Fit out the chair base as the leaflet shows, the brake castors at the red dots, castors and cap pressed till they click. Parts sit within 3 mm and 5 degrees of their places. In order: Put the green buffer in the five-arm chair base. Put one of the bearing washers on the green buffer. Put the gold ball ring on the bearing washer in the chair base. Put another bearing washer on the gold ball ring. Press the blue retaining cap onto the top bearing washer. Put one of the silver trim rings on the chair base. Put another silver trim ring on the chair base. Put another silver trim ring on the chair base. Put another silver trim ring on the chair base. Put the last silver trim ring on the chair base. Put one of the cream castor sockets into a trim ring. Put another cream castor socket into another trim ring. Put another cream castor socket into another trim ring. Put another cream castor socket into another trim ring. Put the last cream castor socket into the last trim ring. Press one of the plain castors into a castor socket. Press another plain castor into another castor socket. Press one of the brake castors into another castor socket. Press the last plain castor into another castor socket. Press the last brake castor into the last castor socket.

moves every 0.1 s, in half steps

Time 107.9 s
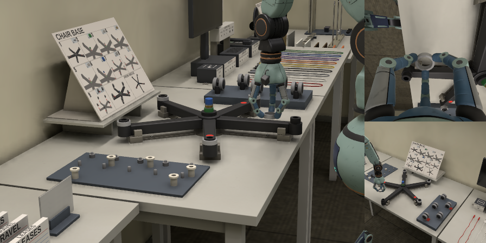C516 R567616678500600499431500573036t500473646i522512646m477513646e586475646

R583502567501488499500
R577504564501488499500
R572506559501488499500
R553508543501492499500
R535510530500494497500
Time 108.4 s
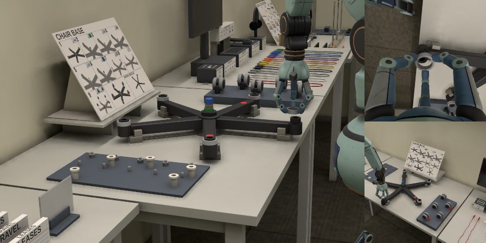C516 R585618692500600499425500566036t500473646i522512646m477513646e594476656

R517508517t500507498i492495497m509495497
Rt500505498i494496498m507496498
R500500500501500499500
hold
hold
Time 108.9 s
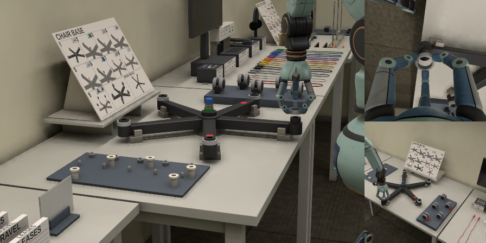C516 R586618693501600500424501565037t500473646i522512646m477513646e595477658

R500508494501500499500
R499514490
R497512491501500499500
R499508496
R500508497
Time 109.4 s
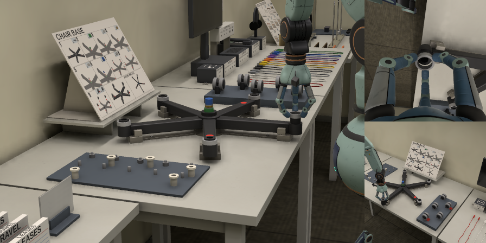C516 R586621692502600501424501565037t500473646i522512646m477513646e593478659

R500508500
R500512500
R500516500
R500516500
R500514500
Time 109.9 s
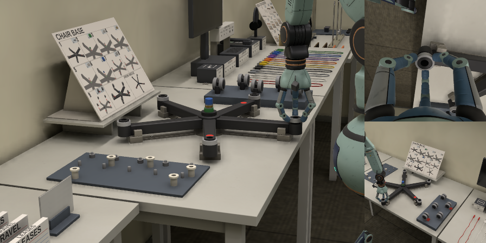C516 R586624692502600501424501565037t500473646i523512646m477513646e592480661

hold
R500502500
R500500500
hold
Rt500504499i495497499m505497498
Rt500501500i498499500m502499500
Rt500499500i501500500m499501500
